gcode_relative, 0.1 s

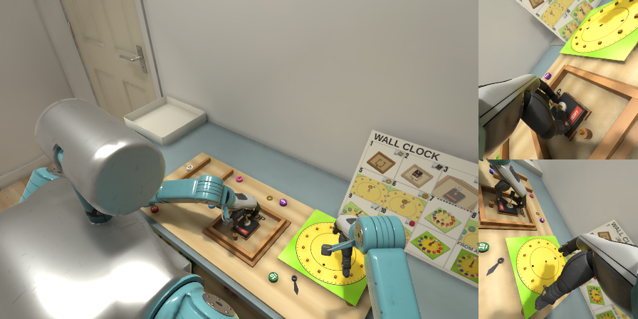R 479 -303 150, 0 0 -100, 82 57 0, 96, tips 15 -12 123, 21 106 124, 4 106 125. L 478 -3 33, 0 1 -100, -97 25 0, 9, tips 18 -30 107, 18 -62 108, 6 -45 63. Base. Camera -8 -421 801, 58 52 -62, 64 -77 -4

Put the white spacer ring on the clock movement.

T2 G91 G1 X0.0 Y0.0 Z-1.5 A0.0 B0.0 C0.0 S0.0
